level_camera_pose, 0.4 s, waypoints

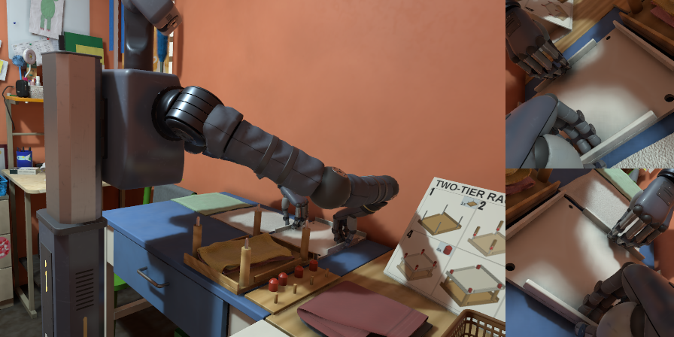R 310 407 1073, 0 100 0, -71 0 71, 6, tips 15 36 125, 21 57 126, 4 57 126, -13 57 122, -28 59 110. L 166 408 1216, 0 100 0, -71 0 71, 14, tips 15 -29 125, 21 -59 125, 4 -58 125, -13 -56 122, -28 -57 109. Base. Camera 432, 1 18 98, 100 -7 0
R578602518500600500429500571006t500500500i500500500m500500500r500500500l500500500 L542602554500600500429500571014t500500500i500500500m500500500r500500500l500500500 B500500500

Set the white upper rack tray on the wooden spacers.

R578602518500600500429500571000t501517494i499488497m501494498r501494499l500491500 L542602554500600500429500571008i500508500m500503500r500501500l500505500
